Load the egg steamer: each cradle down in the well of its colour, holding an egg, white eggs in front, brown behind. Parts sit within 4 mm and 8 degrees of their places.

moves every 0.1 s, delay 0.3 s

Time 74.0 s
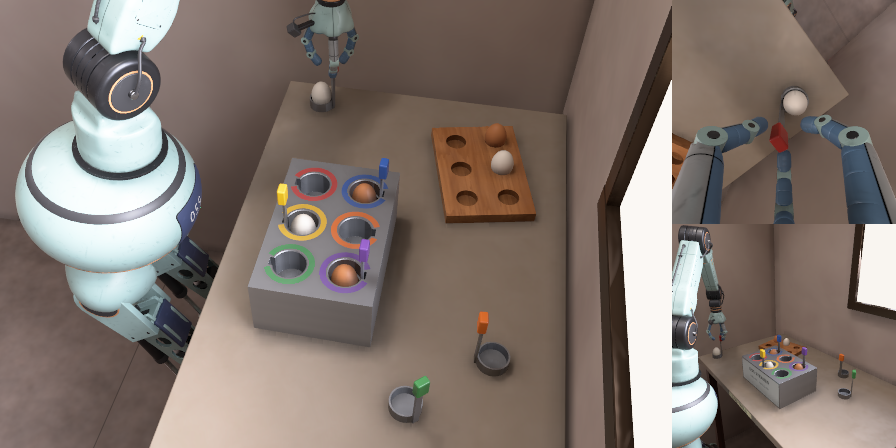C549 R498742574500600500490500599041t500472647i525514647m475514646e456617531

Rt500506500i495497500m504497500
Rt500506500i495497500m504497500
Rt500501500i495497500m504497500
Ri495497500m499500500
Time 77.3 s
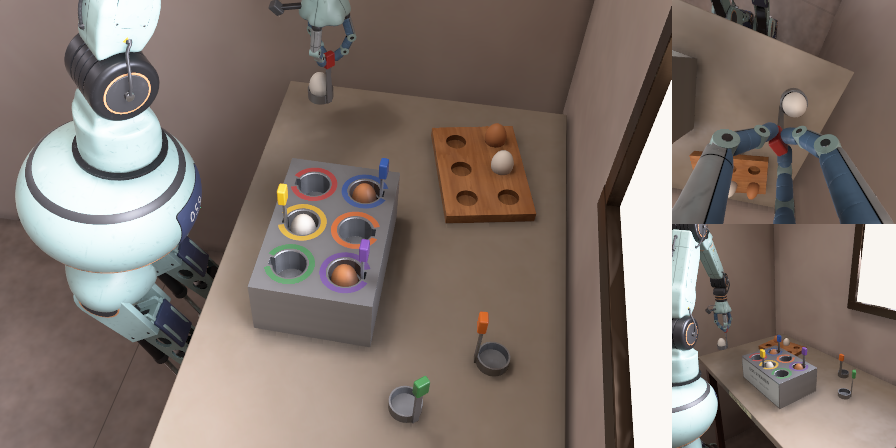C549 R495722554500600501544499590011t500484646i503502645m483511646e442605513

R496488475500543500500
R496490475500543500500i487492490m517485489
R497490475500542500500
R496490475499542500500
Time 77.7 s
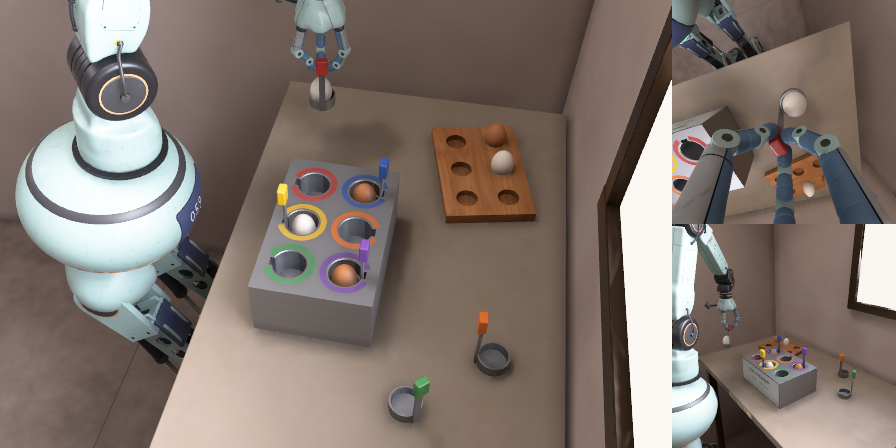C549 R493717542500600502590500544011t500484646i503502645m483511646e434601506

R496490473499543500500
R495490471500544500500
R495489468500543500500
R494488460499542500500
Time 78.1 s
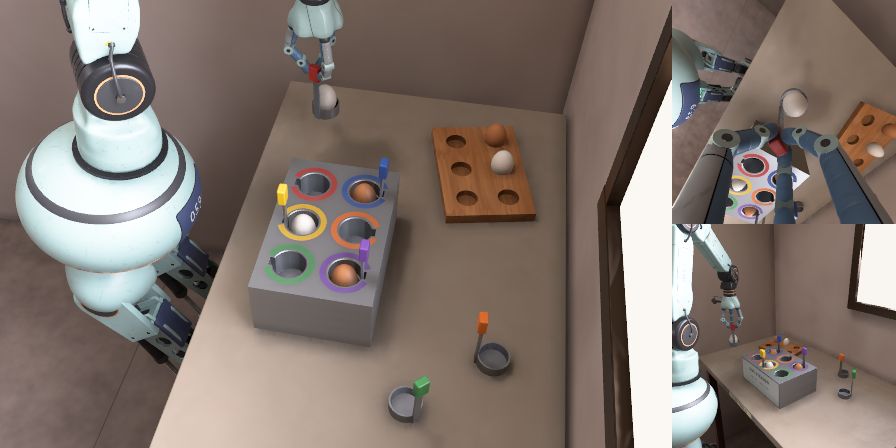C549 R491712531501600502598499481011t500484646i503502645m483511646e427599501

R493487453499541500500
R492488447499534499500
R491491446499524500500m517484489
R492497451499514500500
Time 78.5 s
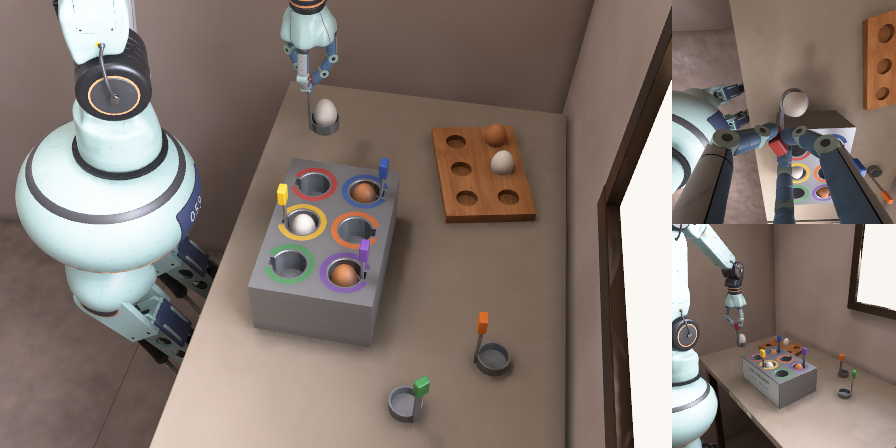C549 R489708516502600501567500426011t500484646i503502645m483511646e417598498

R495504462499505500500
R497508476499501500500
R499510489
R499509497t500516492i488492491
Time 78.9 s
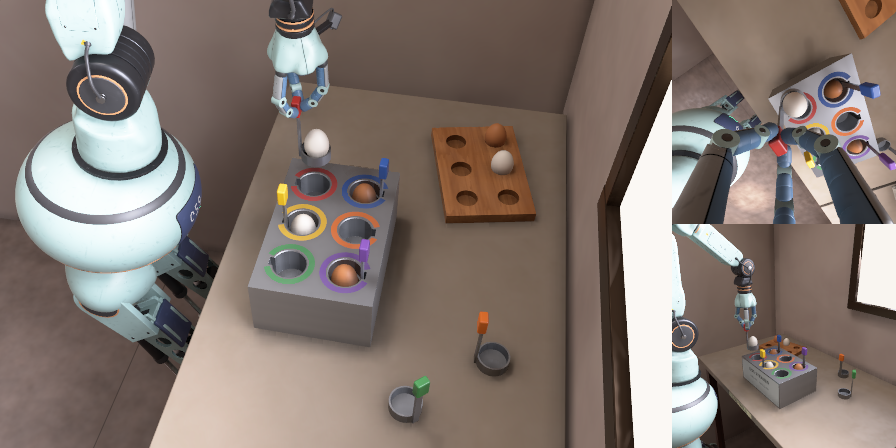C549 R485704494503600501533500406011t500484646i503502645m482510646e410598500

R500506499
R500504500
hold
R500501500
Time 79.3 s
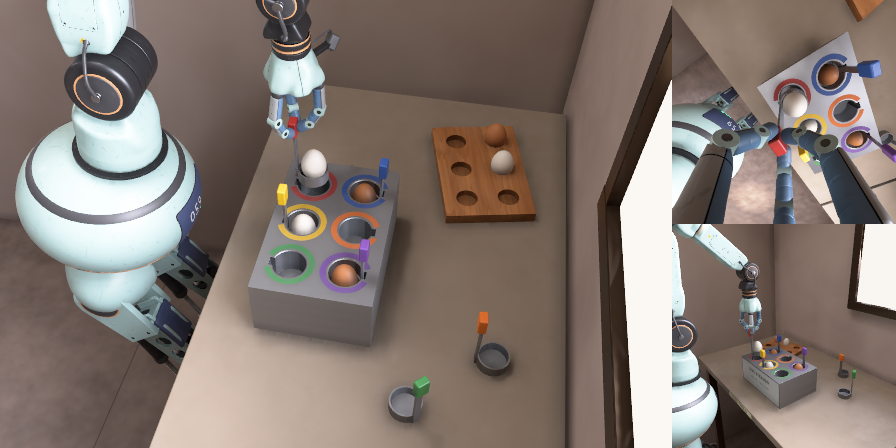C549 R485708487503600500532500405011t500484646i503502644m482510646e412598501

hold
hold
hold
R500500501500501500500
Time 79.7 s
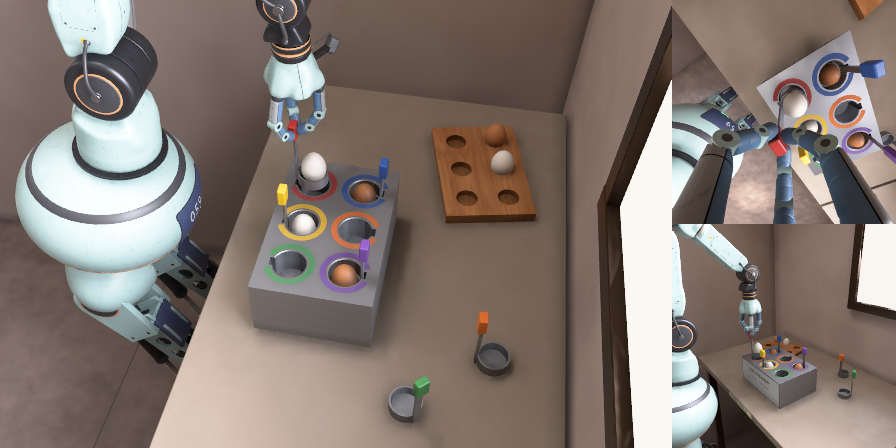C549 R485709487503600500532499405011t500484646i503502645m482510646e413598500

R500502503500503500500t499516492i489492492
R500504503500503500500
R500505501
R499505500
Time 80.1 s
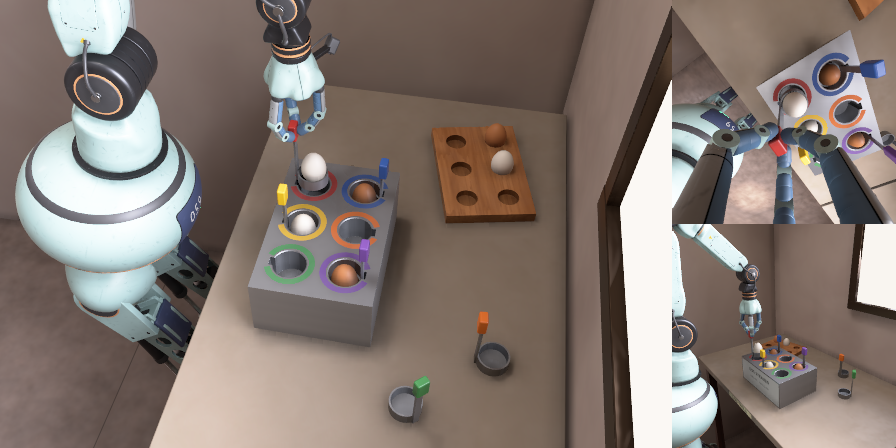C549 R485709487503600500532499405011t500484646i503502645m482510646e413598500

R499505500
R500505500
R500505500
R500505500
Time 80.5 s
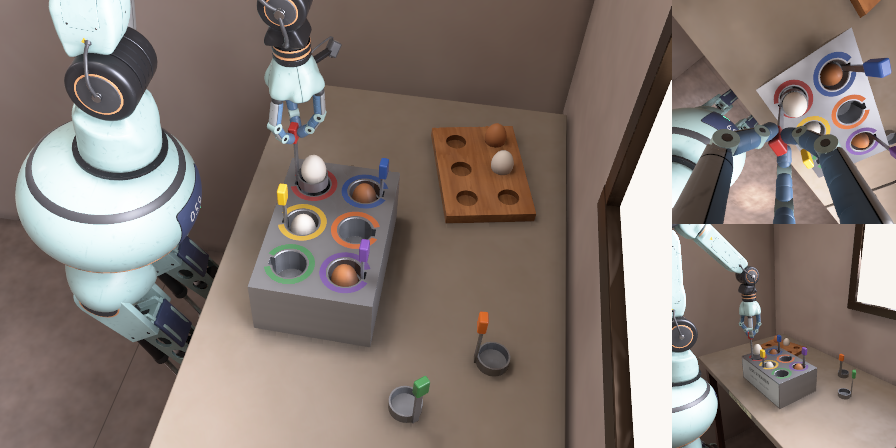C549 R485712488503600500529499404011t500484646i503502645m482510646e414598500

R500505500i489493492m517483488
R500505500
R500505500
R499505500
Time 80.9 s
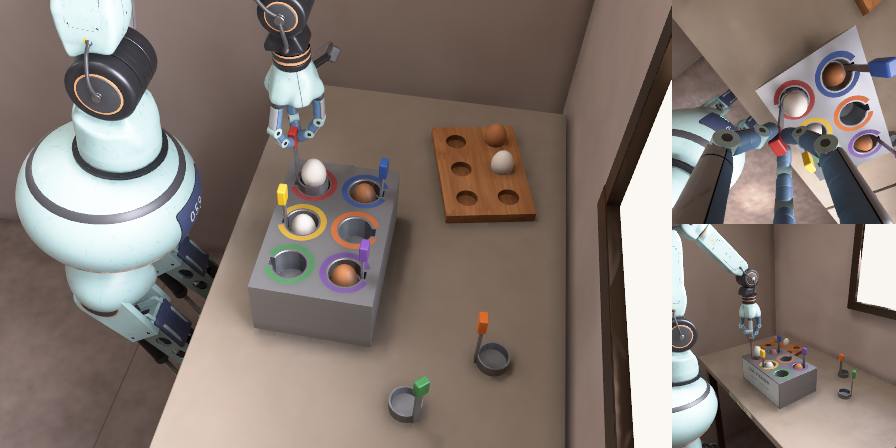C549 R484714488503600500529499404011t500484646i503502645m482510646e416598500

R499505500
R500505500t499516491i490493493m517484488
R500505500
R500505500
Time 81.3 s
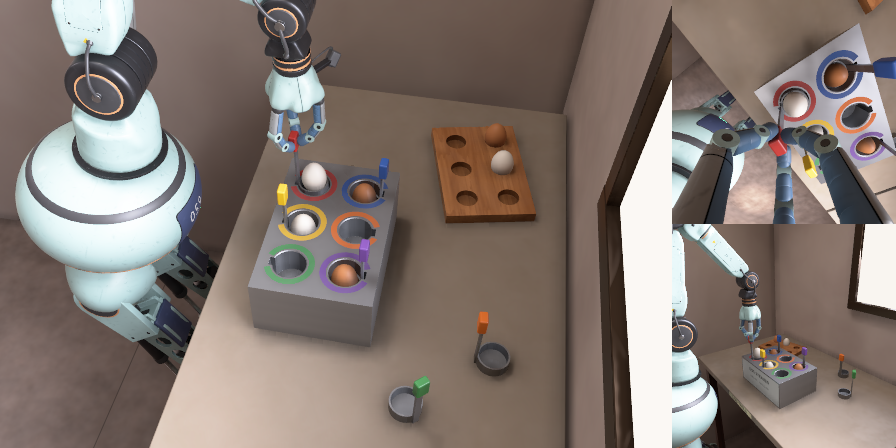C549 R484716488503600500529499404011t500484646i503502645m482510646e418598499

R500505500
R500505500
R500505500
R500505500
